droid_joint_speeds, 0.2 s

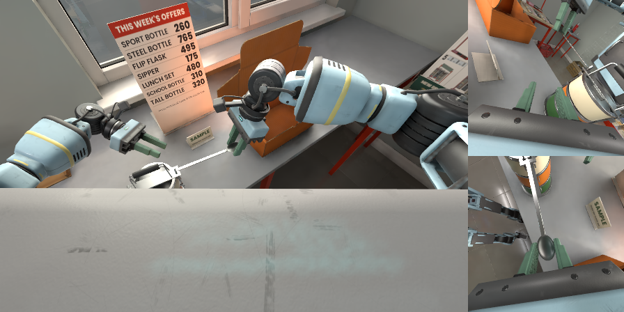R joints 82 22 -84 95 -91 76 -47, 411 0 168, -15 33 -93, 90 44 1, 30. L joints 50 44 -50 66 -54 88 -78, 437 236 116, -25 -89 -38, -92 10 37, 40. Torso joints 511. Base. Camera 90 0 622, 54 0 -84, 0 -100 0

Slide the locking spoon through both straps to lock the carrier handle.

[0.00, -0.06, -0.01, 0.00, -0.02, -0.01, 0.06, 0.99, 0.00, 0.00, 0.00, 0.00, 0.00, 0.00, 0.00, 0.64, 0.000, 0.000, 0.000, 0.00]
